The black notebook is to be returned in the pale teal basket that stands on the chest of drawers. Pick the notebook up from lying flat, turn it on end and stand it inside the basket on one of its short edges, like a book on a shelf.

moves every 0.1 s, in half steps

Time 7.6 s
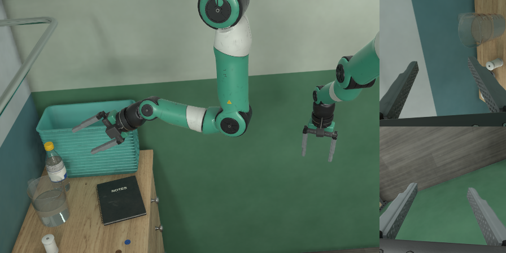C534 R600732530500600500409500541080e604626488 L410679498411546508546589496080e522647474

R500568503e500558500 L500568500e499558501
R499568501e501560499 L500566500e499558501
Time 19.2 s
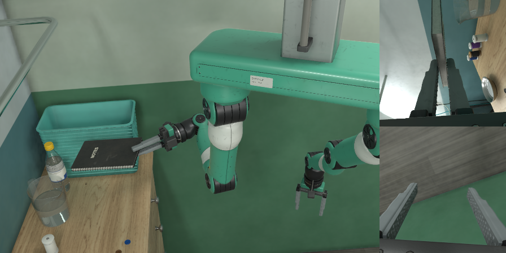C534 R600798531500600500409500541080e604694487 L441702517412509454510599500013e514714489

L423394551496504483500
L419398556496506480500
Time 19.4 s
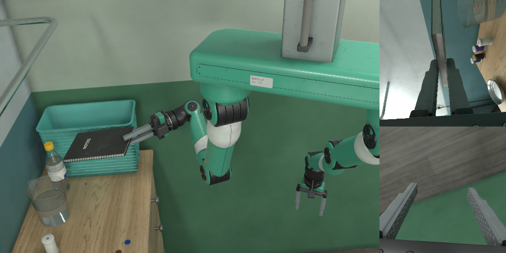C534 R600798531500600500409500541080e604694487 L435693521412514454516599499013e510711497

L415402560496510478500
L411408565495516473500
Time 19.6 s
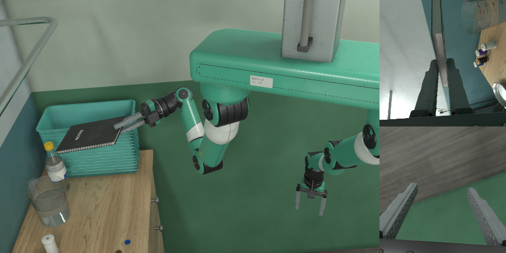C534 R600798531500600500409500541080e604694487 L428685526412520456524597497013e505707506

L410412569494520471500
L410416572493526469500
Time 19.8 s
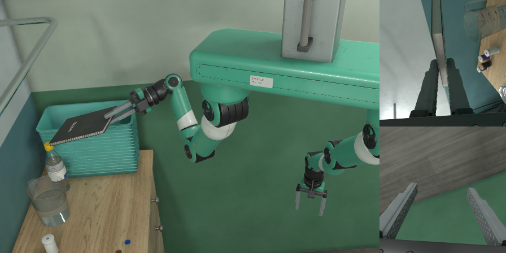C534 R600798531500600500409500541080e604694487 L420678531412528461532594494013e498702514

L411422573492528468500
L417428570490532466500
